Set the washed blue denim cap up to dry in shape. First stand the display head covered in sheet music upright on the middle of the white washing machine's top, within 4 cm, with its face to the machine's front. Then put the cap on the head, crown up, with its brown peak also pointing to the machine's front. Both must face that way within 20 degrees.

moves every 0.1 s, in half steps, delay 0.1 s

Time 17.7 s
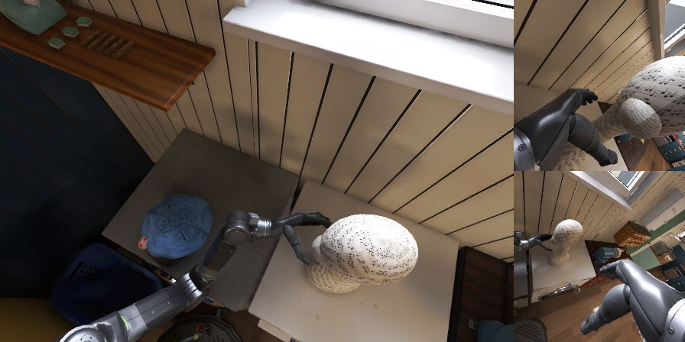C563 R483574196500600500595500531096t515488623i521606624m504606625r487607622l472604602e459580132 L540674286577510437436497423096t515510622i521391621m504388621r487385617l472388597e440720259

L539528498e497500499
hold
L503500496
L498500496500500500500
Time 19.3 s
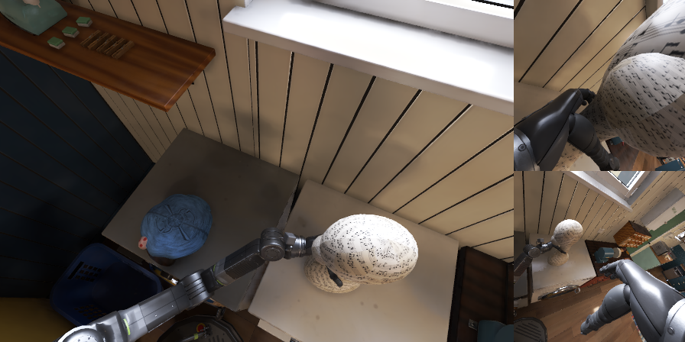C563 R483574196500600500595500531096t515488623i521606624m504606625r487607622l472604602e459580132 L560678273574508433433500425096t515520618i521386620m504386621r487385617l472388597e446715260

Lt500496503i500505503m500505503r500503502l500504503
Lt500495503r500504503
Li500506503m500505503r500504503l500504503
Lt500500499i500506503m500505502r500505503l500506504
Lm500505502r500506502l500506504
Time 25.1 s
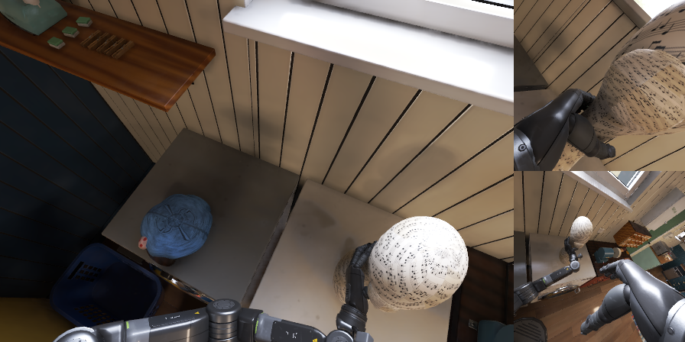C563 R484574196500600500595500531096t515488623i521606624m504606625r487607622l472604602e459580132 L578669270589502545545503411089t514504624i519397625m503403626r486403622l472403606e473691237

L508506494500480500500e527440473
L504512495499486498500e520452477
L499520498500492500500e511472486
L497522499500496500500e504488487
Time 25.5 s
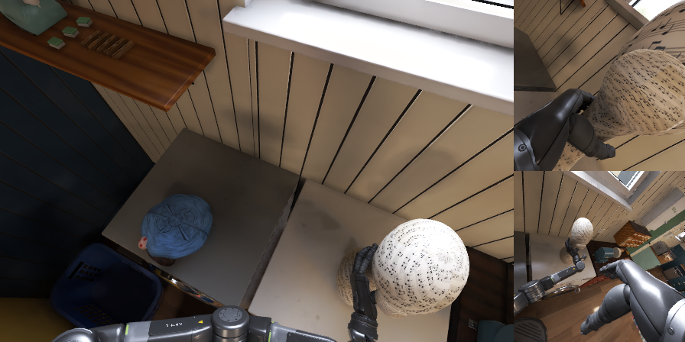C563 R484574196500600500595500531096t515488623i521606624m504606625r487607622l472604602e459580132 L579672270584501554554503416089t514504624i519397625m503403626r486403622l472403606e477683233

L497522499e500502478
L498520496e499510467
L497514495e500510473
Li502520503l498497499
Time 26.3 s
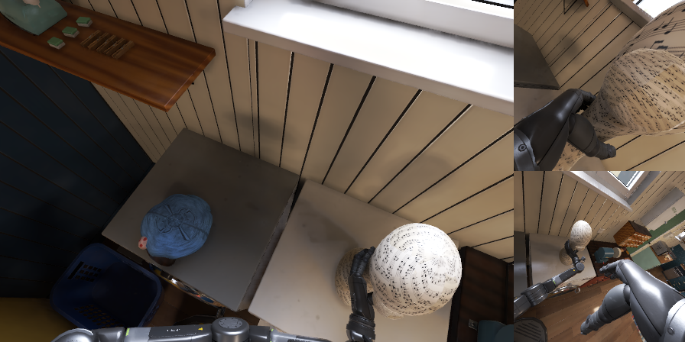C563 R484574196500600500595500531096t515488623i521606624m504606625r487607622l472604602e459580132 L579677269584501555555503416088t515504624i521399625m504403626r487403623l472401605e477684228

hold
Ll500493496
Ll500499500
L496496500t501484502i500515503m500511500r500506501l500495497
Lt501493501i500507502m500505500r500503500l500501500
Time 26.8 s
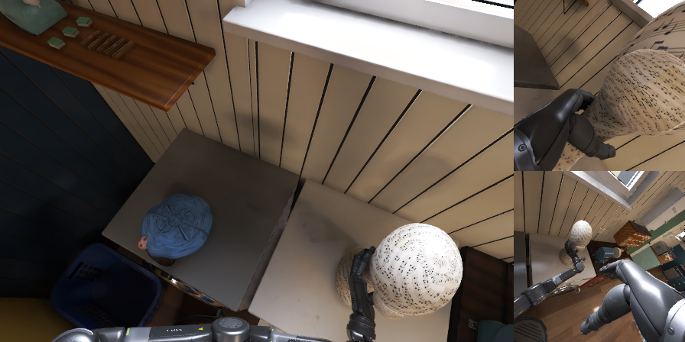C563 R484574196500600500595500531096t515488623i521606624m504606625r487607622l472604602e459580132 L580677269584501555555503416088t514504624i521399625m504403627r487402623l472399604e477684228

Lt501500500i500500501m500499500r500499500
Lt500501500i500499500l499498499
Lt500501500m500498500r500498500l499497498
Lt500502500i500501500m500498500r500498500l499496498
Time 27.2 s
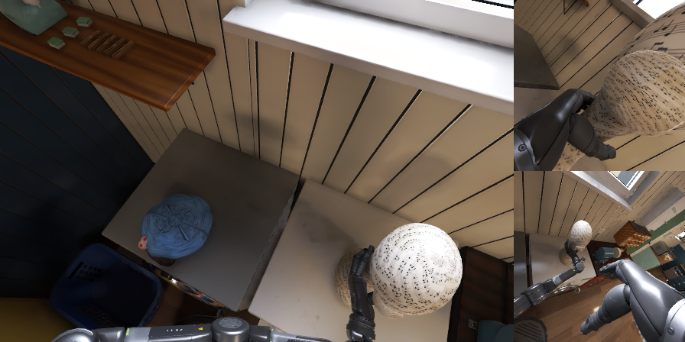C563 R483574196500600500595500531096t515488623i521606624m504606625r487607622l472604602e459580132 L579677269584501555555503416094t514506623i520395624m503401627r487401623l472401605e477684228

Lt501503500i500499500m500496500r500496500l499495497
Lt501510498i501493496m500490497r501490497l500489493
Lt502513495i501488493m501487495r501488495l500486490
Lt502513494i501490494m501491496
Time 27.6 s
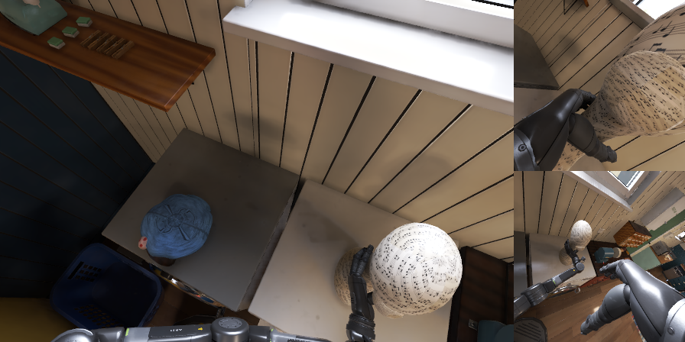C563 R483574196500600500595500531096t515488623i521606624m504606625r487607622l472604602e459580132 L579676269584501555555503416096t514515622i521391622m503394625r487393621l472394601e477684228

Li500497498m500497498r500496498
Lt501503497i500503502l499496497
Lt500498500i500504503l499498499
L487498493t502495502l499500500
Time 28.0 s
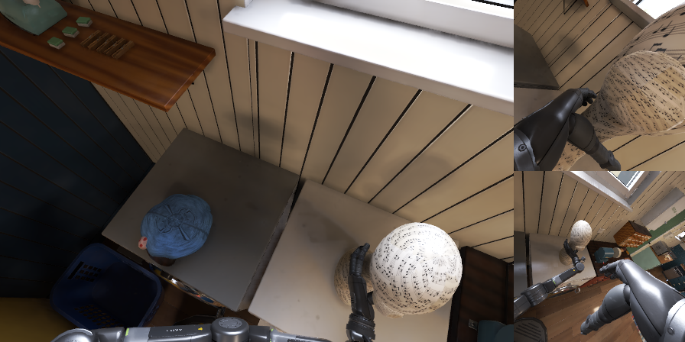C563 R483574196500600500595500531096t515488623i521606624m504606625r487607622l472604602e459580132 L579677269584501555555503416096t516524617i521386620m504388622r487387618l472386595e477684228

L469500482l500503502e483548515
L448500468499498498500t500496502i500501500l500502502e468570525
L432498458t498498501m500499500l500502502e463572532
L421496455500500500500e458568541
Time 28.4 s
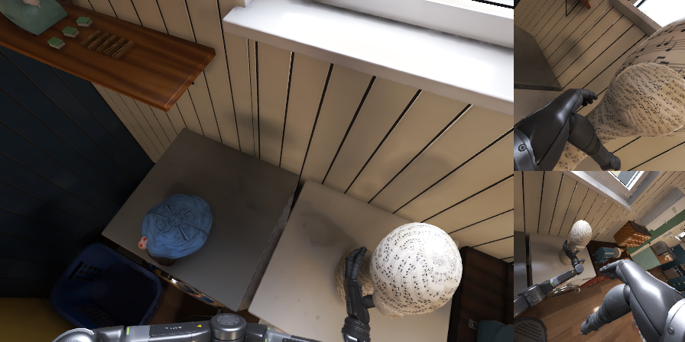C563 R484574196500600500595500531096t515488623i521606624m504606625r487607622l472604602e459580132 L573677266583501555555502417096t517519619i521388621m504388622r487387618l472390598e472695232

L415494460500502500500e457558551
L407488476500504500500e449558555
L397482496500508500500e442562554
L394476512500508500500
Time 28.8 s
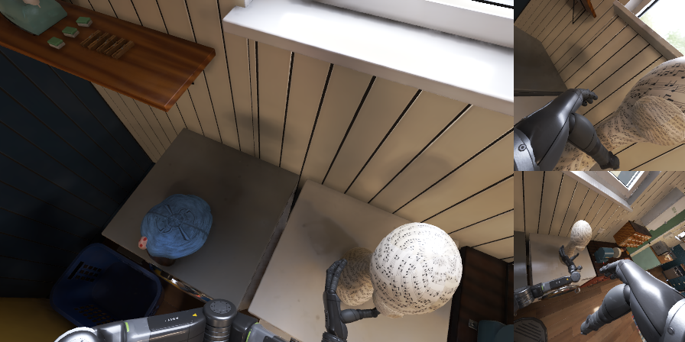C563 R483574196500600500595500531096t515488623i521606624m504606625r487607622l472604602e459580132 L557676259585501553553502415096t515518620i521388621m504387622r487387618l472390598e463707242

L398474520502508499500
L412476518502506499500
L427480515502506499500
L451486509
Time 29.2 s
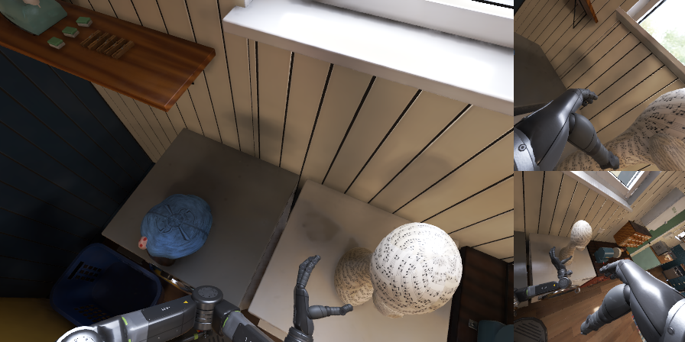C563 R483574196500600500595500531096t515488623i521606624m504606625r487607622l472604602e459580132 L539672262588501548548503413096t515518620i521388621m504387622r487387618l472390598e452715250

hold
hold
hold
hold
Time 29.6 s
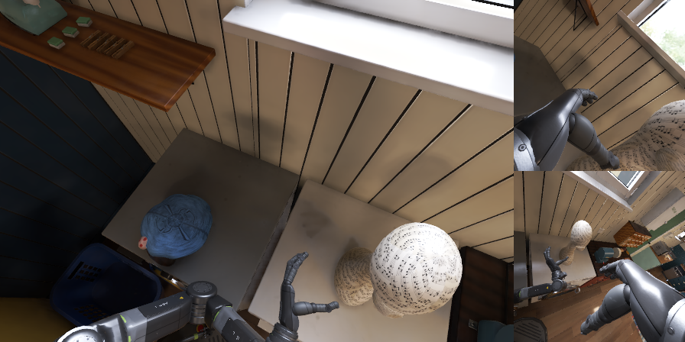C563 R483574196500600500595500531096t515488623i521606624m504606625r487607622l472604602e459580132 L534671263588501548548503412096t515518620i521388621m504387622r487387618l472390598e451716251

hold
L501498502
hold
L501500502
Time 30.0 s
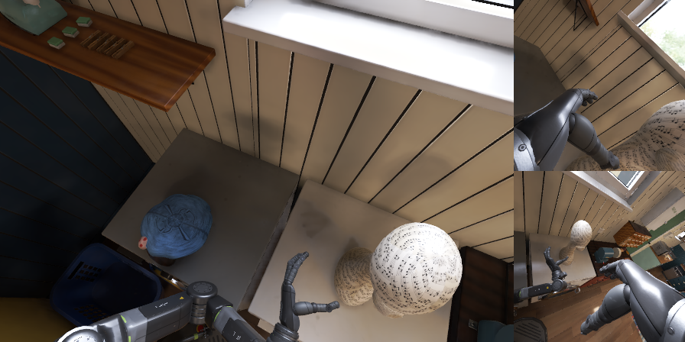C563 R483574196500600500595500531096t515488623i521606624m504606625r487607622l472604602e459580132 L535671263588501548548503412096t515518620i521388621m504387622r487387618l472390598e451716251

hold
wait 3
Lt500499500i500501501m501501500r500501501
Lt500498501i501502502m501502501r500520503l500506503
Lt500496503i502504503m502504502r501554492l501531508
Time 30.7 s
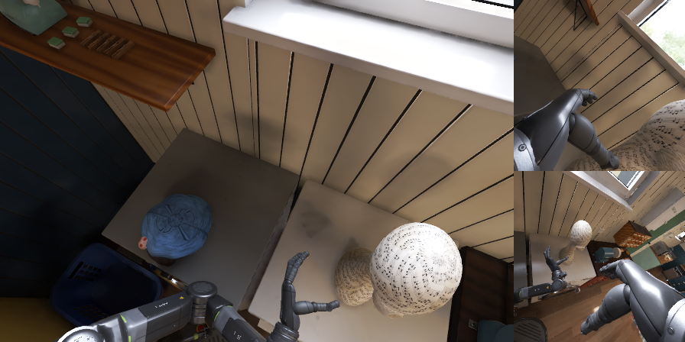C563 R483574196500600500595500531096t515488623i521606624m504606625r487607622l472604602e459580132 L535671263588501548548503412096t516518620i521389621m504388622r487388619l472390599e451716251

Lt500495503i502505503m502505503r502568462l506563492
Lr502550451l507562463
Lt500497501r502519461l505536455
Lr501502481l501509470
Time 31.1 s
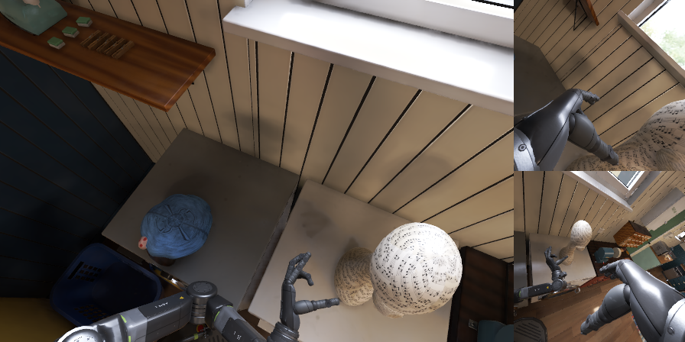C563 R483574196500600500595500531096t515488623i521606624m504606625r487607622l472604602e459580132 L535671263588501548548503412096t515513623i523393624m506393625r489460579l478460580e451716251

Lm500501500l500500492
Lr500499496l501500498
R497492499 L499492498r500500498l501500498e501492506
R496480497e496484500 L499478498e500478504
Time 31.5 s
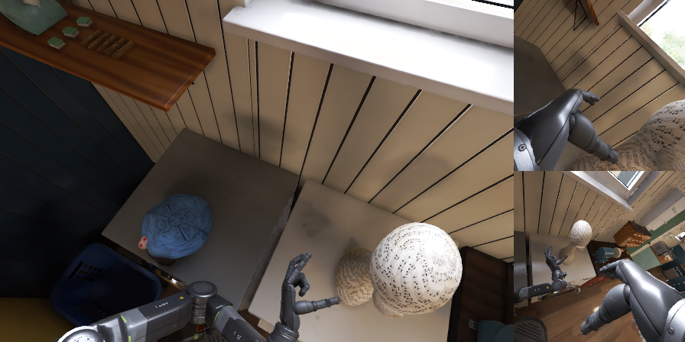C563 R483574196500600500595500531096t515488623i521606624m504606625r487607622l472604602e459580132 L535671263588501548548503412096t515512623i523394624m506394625r490460567l479462562e451716251

R495464498e495466498 L497460499499500498500e497460504
R496448497e494454501 L497446499l500499499e496448497
R496438497e490450512 L499438498e498442496
R499440498e492452511 L501440497e499444498
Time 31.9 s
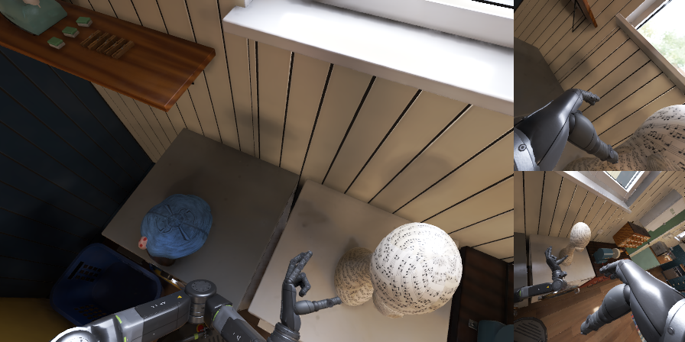C563 R483567196500600500595500531096t515488623i521606624m504606625r487607622l472604602e458572133 L535663263588500548548502412096t515512623i523394624m506394625r490460566l479461560e451707251

R500444500e495452507 L502444499e497446499
R502450499e500452500 L500452500e496450500
R504452498e502452499 L500454500e495452498
R502454499e502454499 L499454498e496452500
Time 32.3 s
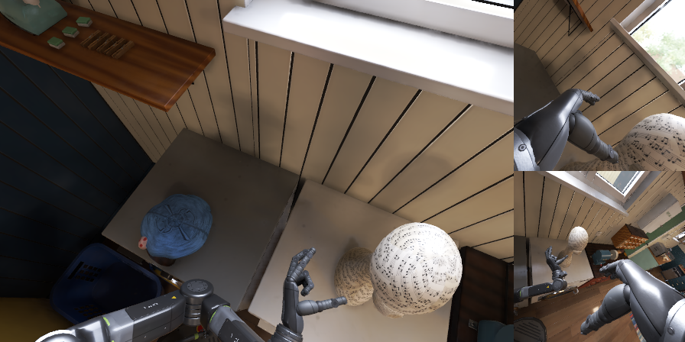C563 R483556196500600500595500531096t515488623i521606624m504606625r487607622l472604602e457563134 L535653263588500548548502412096t515512623i523394624m506394625r490460566l479461560e450697251

R502456499e503454496 L499456498e496454500
R499462498e510454488 L499464498e494456501
R499478498e511468486 L499480498e494472501
hold
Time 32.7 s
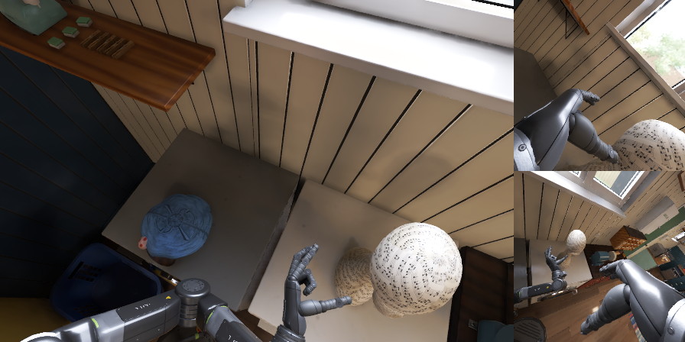C563 R483549196500600500595500531096t515488623i521606624m504606625r487607622l472604602e458555132 L535646263588501548548502412096t515512623i523394624m506394625r490460566l479461560e449689251

L499498498
hold
hold
hold
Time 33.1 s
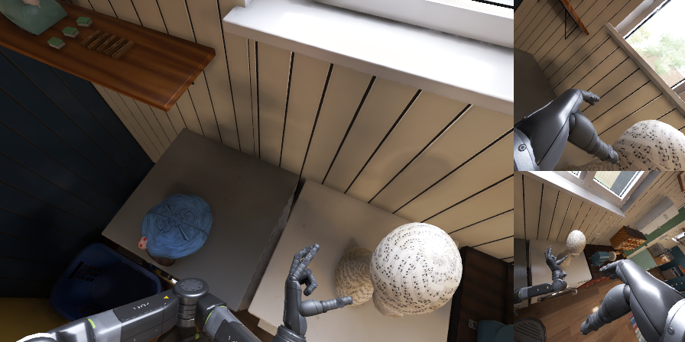C563 R483548196500600500595500531096t515488623i521606624m504606625r487607622l472604602e458555132 L535646263588501548548502412096t515512623i523394624m506394625r490460566l479461560e449689251

hold
hold
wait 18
L484504517497504508500t500494501i500505501m500502500
L466512540494508514500t500488501i500511501m500508500
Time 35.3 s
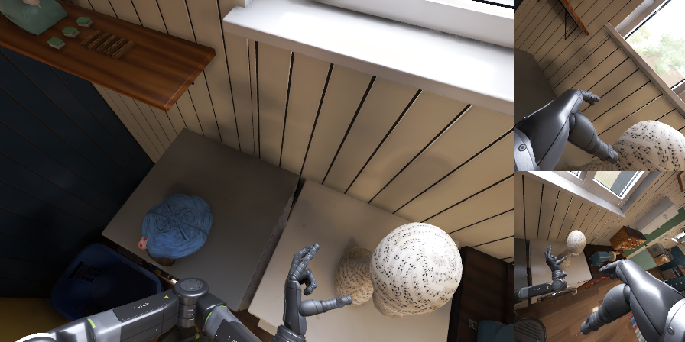C563 R483548196500600500595500531096t515488623i521606624m504606625r487607622l472604602e458555132 L535646264588502547547502412096t515511623i523395624m506394625r490460566l479461560e449689252

L446520566489514523500t500484501i500515501m500512500
L434526581485518528500t499486500i500513500m500512500e427516569
L426528589483520529500t499487500i500512500m500512500e416510577
L425528590483520529500t500486500i500512500m500512500e409504578
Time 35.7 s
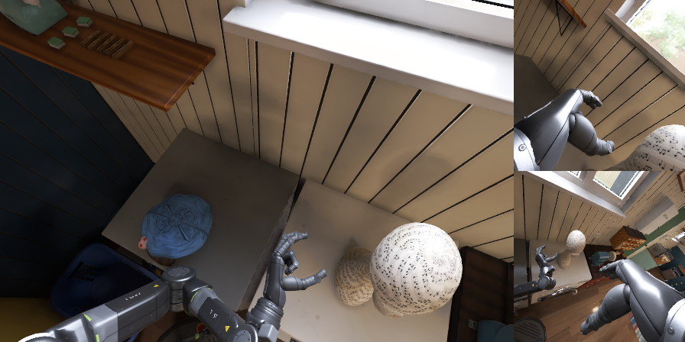C563 R483548196500600500595500531096t515488623i521606624m504606625r487607622l472604602e458555132 L524651278591520537537501407068t515493624i523413625m506409625r490460566l479461560e436692264

L424528588485520528500t500486500i500512500m500512500e402500572
L423528586487522527500t500488500i500512500m500512500e395494571
L424530584486522525500t500491500i500511500m500512500e388488566
L424532584487524522500t500499500i500505500m500512500e381480561
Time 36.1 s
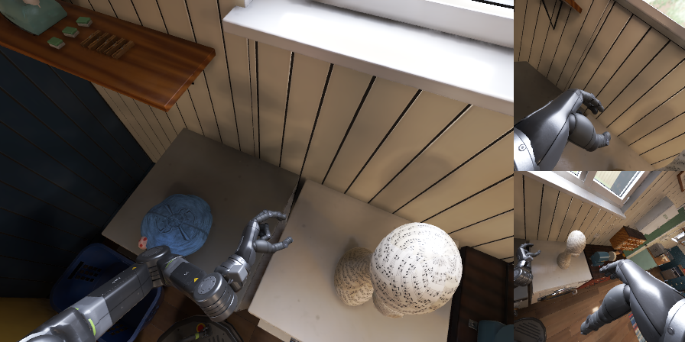C563 R483548196500600500595500531096t515488623i521606624m504606625r487607622l472604602e458555132 L509658294590539521524498403037t515478624i523428625m506424625r490460566l479461560e416691277

L423532582486524521500t500498500i500504500m500505500e373474551
L421536578487524518500t500502500i500501500m501500500e368470540
L420536577488524515500t501494499i500504499m500501499r500500499l500500499
L421540574489524514500t500499500i500501500m500502500r500499500l500501500
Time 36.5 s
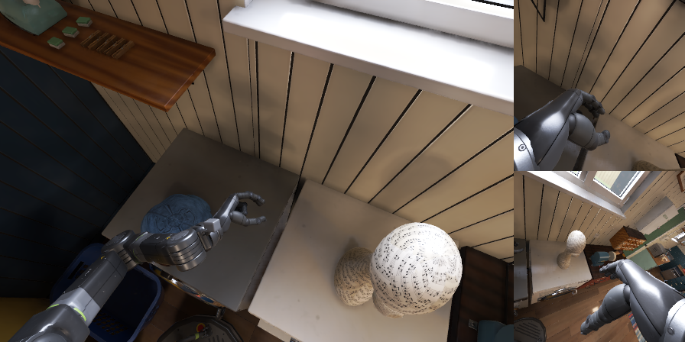C563 R483548196500600500595500531096t515488623i521606624m504606625r487607622l472604602e458555132 L494666310586551503508491401032t515477624i523432625m507429625r490460566l479461559e391686285

L419542570492526511500t500496500i500502500m500502500
L418546569493524508500t501490498i500505499m500505499r500500498l500500498
L416550568494524505500t500499500i500501500m500501500r500501500l500499500
L415554563496524505500t500502500i500498500r500500501
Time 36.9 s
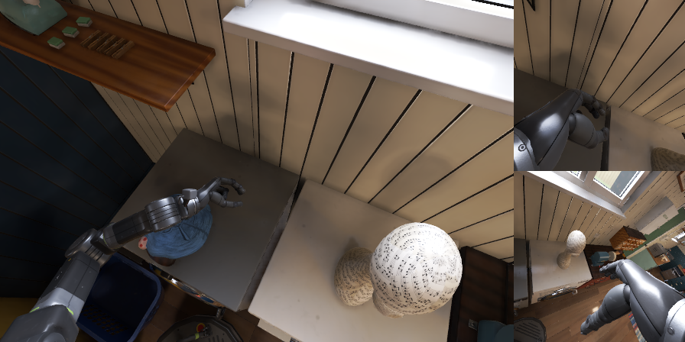C563 R483548196500600500595500531096t515488623i521606624m504606625r487607622l472604602e459555132 L478675323582556486492486401020t516469623i523436625m506433624r490460565l478461558e371683283

L415556559497524504500l500500501
L415560554498522501500
L415564550502520499500
L417568544504520498500
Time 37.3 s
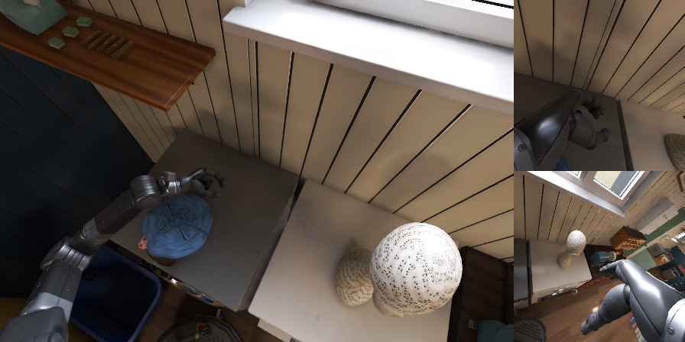C563 R483548196500600500595500531096t515488623i521606624m504606625r487607622l472604602e459555132 L462686333579556473478485404027t515474624i523432625m506432625r490460566l478461559e359682277

L418570542504520498500
L418572542504520495500
L418574537506518495500
L419576535506518495500
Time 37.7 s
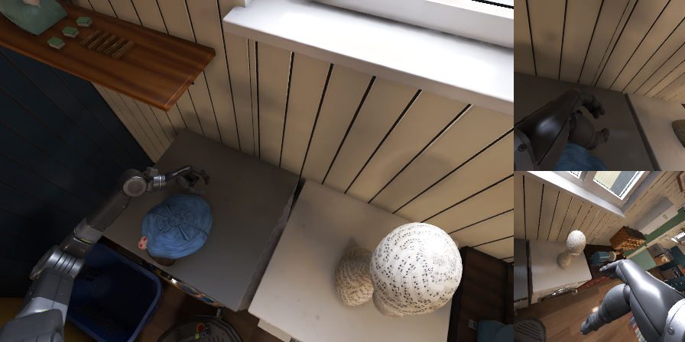C563 R483548196500600500595500531096t515488623i521606624m504606625r487607622l472604602e459555132 L445700341576554465466488407027t515474624i523432625m506432625r490459566l478461559e356684272

L422578531506518495500
L422578528508516494500
L428574526508514494500
L435568522509512495500
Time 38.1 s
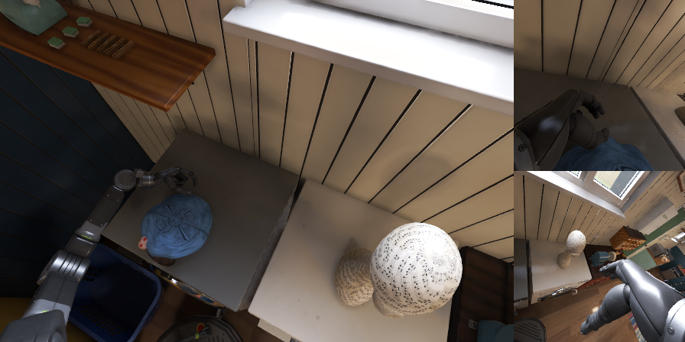C563 R483548196500600500595500531096t515488623i521606624m504606625r487607622l472604602e459555132 L430715347575552459456494410027t515474624i523432625m506432625r490459566l478461559e359688271

L450554516507510496500
L463540510505506497500
L482520505
L494508501
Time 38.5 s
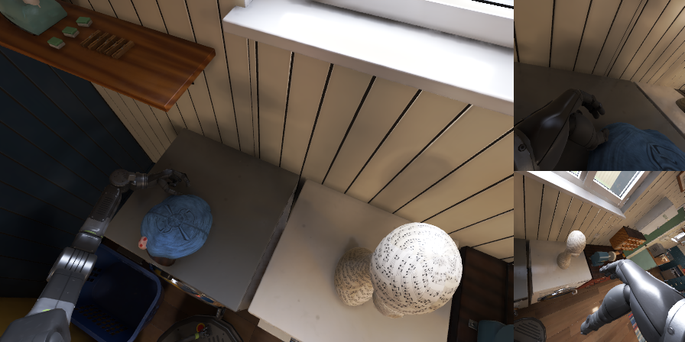C563 R483548196500600500595500531096t515488623i521606624m504606625r487607622l472604602e459555132 L422723349574552458452498412027t515474624i523432625m506432625r490459566l478461559e363688273

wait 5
L504498498
hold
L504498498
hold
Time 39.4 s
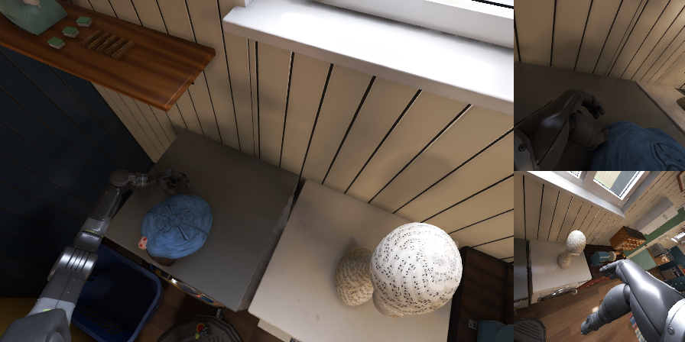C563 R483548196500600500595500531096t515488623i521606624m504606625r487607622l472604602e459555132 L422724349574552458452498412027t515474624i523432625m506432625r490459566l478461559e363688273

hold
L512504494
L523512488
L531518482
L533518481
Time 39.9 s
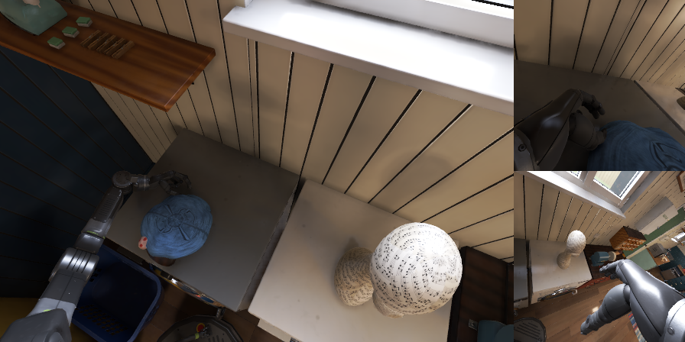C563 R482548196500600500595500531096t515488623i521606624m504606625r487607622l472604602e459555132 L425726348574552458452498413027t515474624i523432625m506432625r490459566l478461559e364690272

L533518481
L531520482
L528518484
L524514486
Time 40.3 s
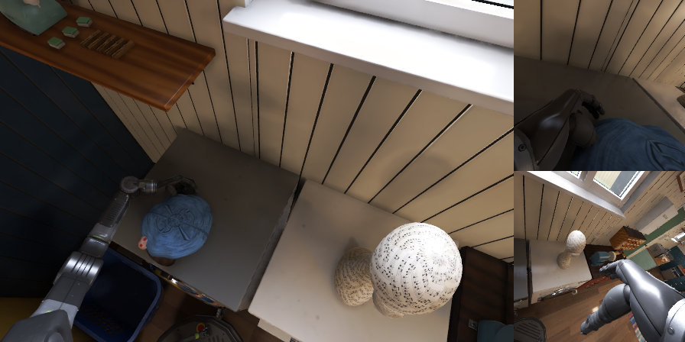C563 R483548196500600500595500531096t515488623i521606624m504606625r487607622l472604602e459555132 L430730345574552458452498412027t515474624i523432625m506432625r490459566l478461559e366692270

L515506490
hold
hold
Lt500498500i500501500m500502500
Lt500496500i500504500m500504500
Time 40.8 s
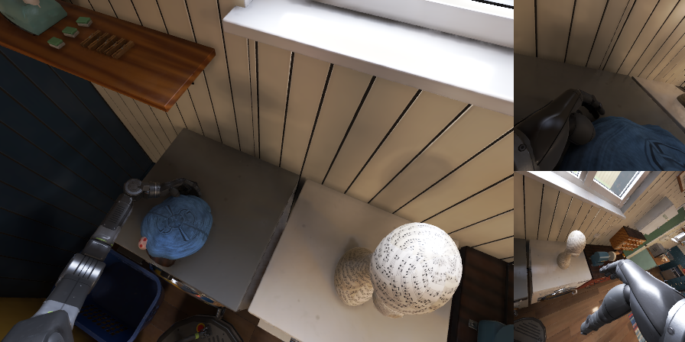C563 R483548196500600500595500531096t515488623i521606624m504606625r487607622l472604602e459555132 L432731344574552458452498412027t515474624i523432625m506432625r490459566l478461559e367693269

Lm500504500
L504498498i500504500m500505500
Lt500497500i500504500m500505500
Li500504500m500505500
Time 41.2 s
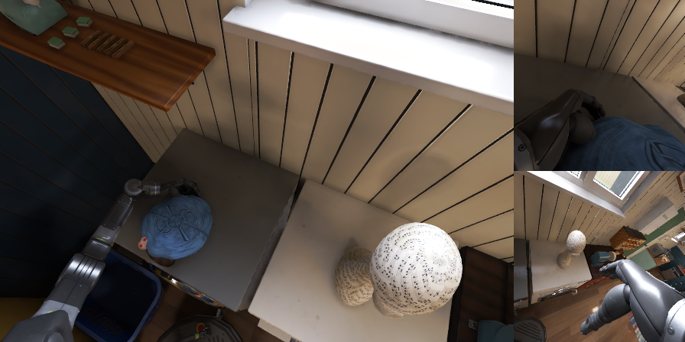C563 R483548196500600500595500531096t515488623i521606624m504606625r487607622l472604602e459555132 L432731344574552458452498412018t515470624i523437625m506438625r490459566l478461559e367693269

Lt500497500i500504500m500505500
Lt500497500i500504500m500505500
Lt500497500i500504500m500505500
Lt500497500i500504500m500505500
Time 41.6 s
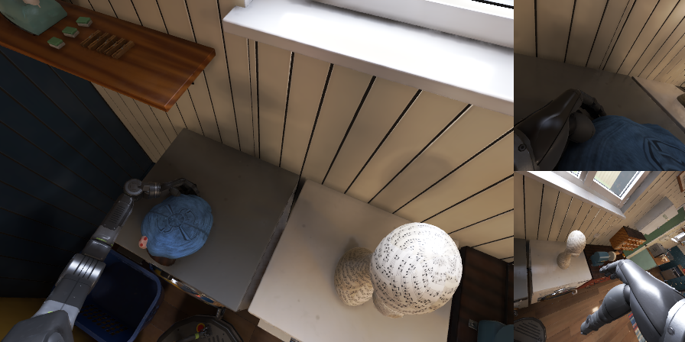C563 R483548196500600500595500531096t515488623i521606624m504606625r487607622l472604602e459555132 L432731344574552458452498412010t515467624i523442625m506444626r490459566l478461559e367693269

Lt500501500i500504500m500500499
Li500504500m500499499
L502498499500502500500i500505500
Lt500496500i500500499m500502500r500500499
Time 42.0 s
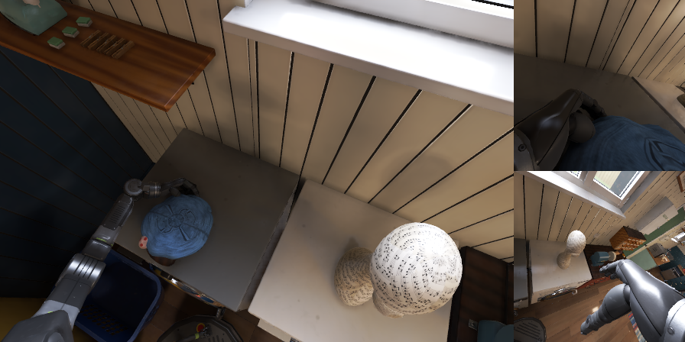C563 R483548196500600500595500531096t515488623i521606624m504606625r487607622l472604602e459555132 L432731344574552458451498413009t515469624i524446626m507444625r490459566l478461559e367693269

Lt500492498i499501499m500504499r500500497l501500498
hold
L502496499r500500497l501500497
L504484503t500495499i500503499r500500497
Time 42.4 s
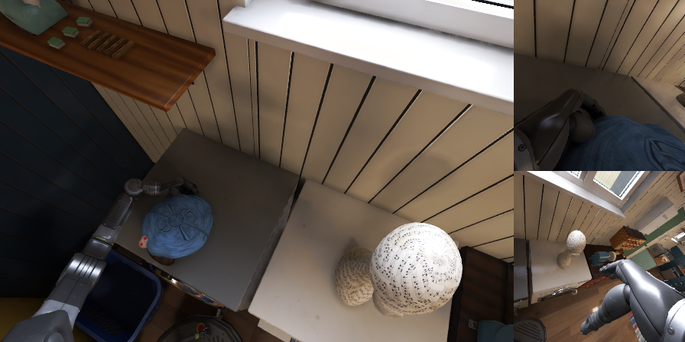C563 R483548196500600500595500531096t515488623i521606624m504606625r487607622l472604602e459555132 L432731344574552457451498413007t515467624i523445625m507445625r490460563l479461557e367693269

L505468506r500500497l500500498
L508452512l500499498
L510444515m499503499r500499498
L513438516t502494499i500501500l500499499
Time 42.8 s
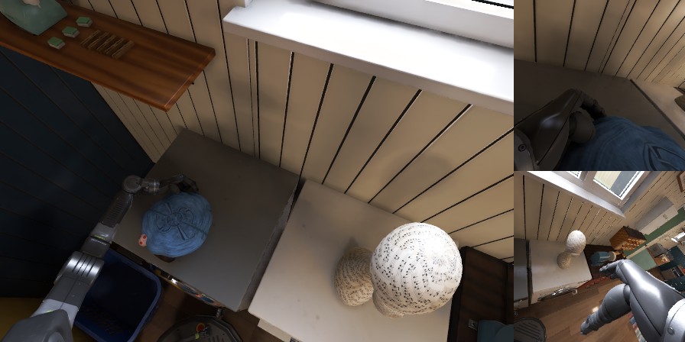C563 R483548196500600500595500531096t515488623i521606624m504606625r487607622l472604602e459555132 L433724346574552457451498413007t514468624i524447625m507445625r490459560l479460555e366691271

L512438514
L511444512l500500499
L508454512
L505470506
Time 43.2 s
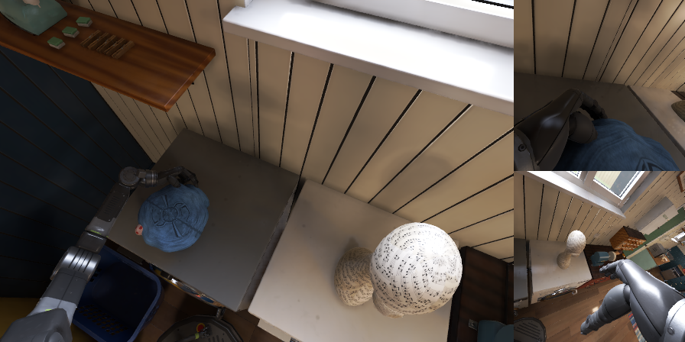C563 R483548196500600500595500531096t515488623i521606624m504606625r487607622l472604602e459555132 L435714349574552457451498413008t513469625i524447625m506444626r490459560l478460554e365688274

Lt505492498m500505498r499499499
hold
hold
L524488494499500503500
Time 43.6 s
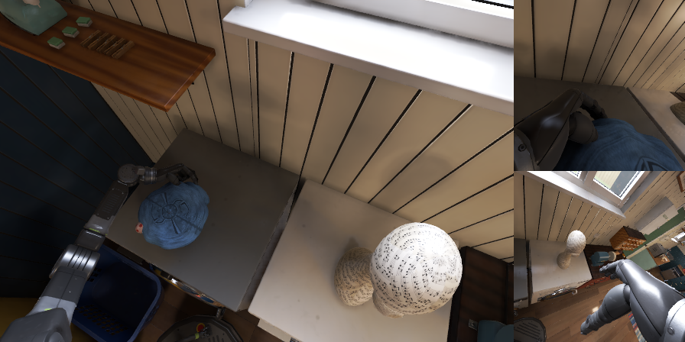C563 R483548196500600500595500531096t515488623i521606624m504606625r487607622l472604602e459555132 L435712349574552457451498413008t514468625i524447625m507443626r490458559l478460553e364688275

L548478489497500504500
L579462484496500506500e507488519
L597454480495500507500e511482526
R505500497 L608442479494500505500e520476535
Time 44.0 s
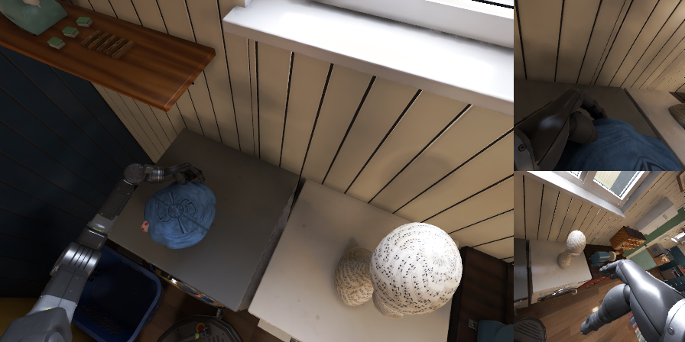C563 R483548196500600500595500531096t515488623i521606624m504606625r487607622l472604602e459555132 L447707347572554456451495413008t514468625i524447625m507443626r490458559l478460553e365686277

L608438479492500506500
L607434481489500505500
L609430480489502505500
L606428480489500505500
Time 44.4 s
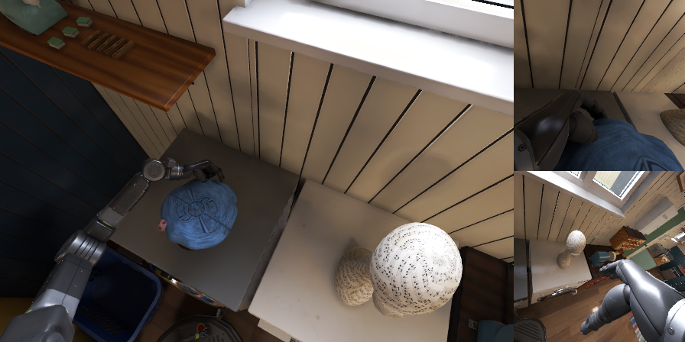C563 R483548196500600500595500531096t515488623i521606624m504606625r487607622l472604602e459555132 L467695343570553452451488414008t514468625i524447625m507443626r490458559l478460553e372680285

L603424481489500505500
L600422480488500504500
L598420481487500502500
L596420482486498503500
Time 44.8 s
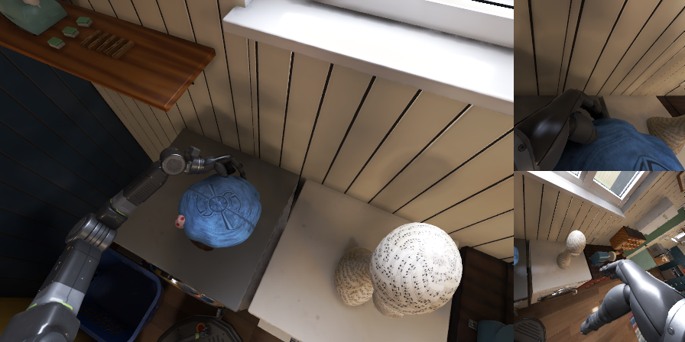C563 R483548196500600500595500531096t515488623i521606624m504606625r487607622l472604602e459555132 L487681339568552448451481415008t514468625i524447625m507443626r490458559l478460553e382671294

L594418481486498503500
L593416480487498505500
L592416478487498502500
L594414477487498502500
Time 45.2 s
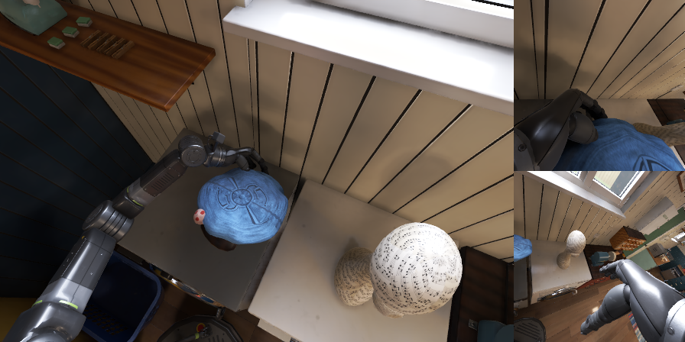C563 R483548196500600500595500531096t515488623i521606624m504606625r487607622l472604602e459555132 L504666336568548445452472417008t514468625i524447625m507443626r490458559l478460553e399664300

L592416473487498502500
L595414470487496502500
L593416466489494501500
L594416464489494501500
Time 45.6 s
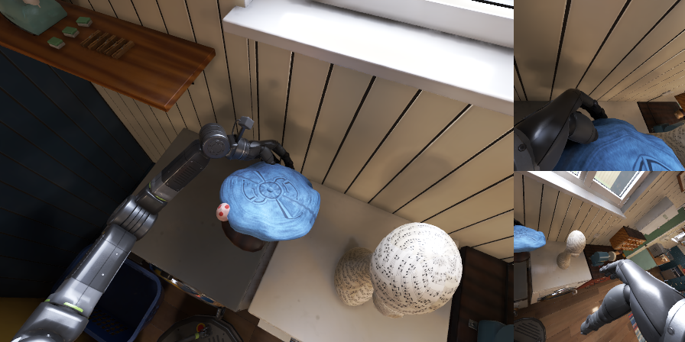C563 R483548196500600500595500531096t515488623i521606624m504606625r487607622l472604602e459555132 L522651331568545442454465418008t514468625i524447625m507443626r490458559l478460553e418657299

L592418460490494503500
L592424455492494502500
L592428451495492503500
L594432446495490503500
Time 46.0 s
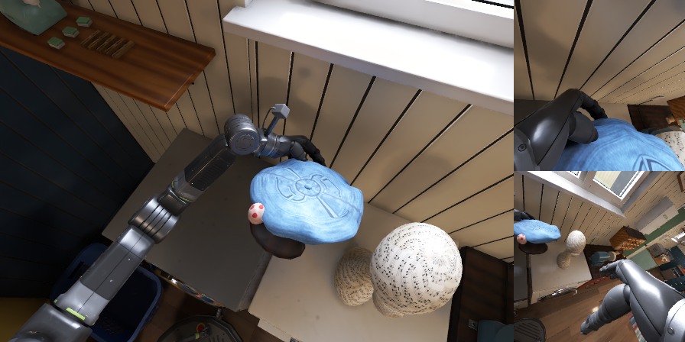C563 R484548196500600500595500531096t515488623i521606624m504606625r487607622l472604602e459555132 L540637323570543443458460419008t514468625i524447625m507443626r490458559l478460553e437646294

L595436440496490502500
L595444436498488501500
L593450432501488502500
L593456428502486504500
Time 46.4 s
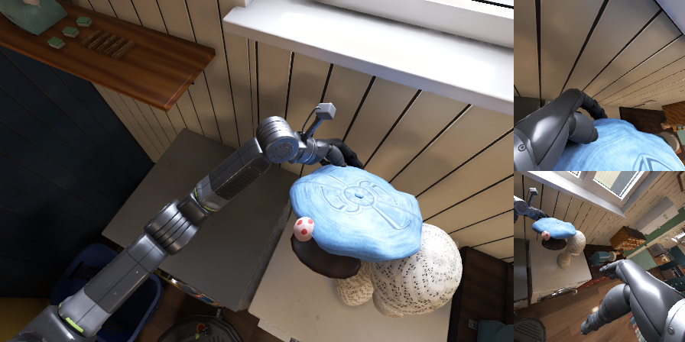C563 R483548196500600500595500531096t515488623i521606624m504606625r487607622l472604602e459555132 L559627312573543447464458417007t514468625i524447625m507443626r490458559l478460553e452634285

L590464425504486503500
L581472430505488502500
L569480438505488502500
L553484450504490503500
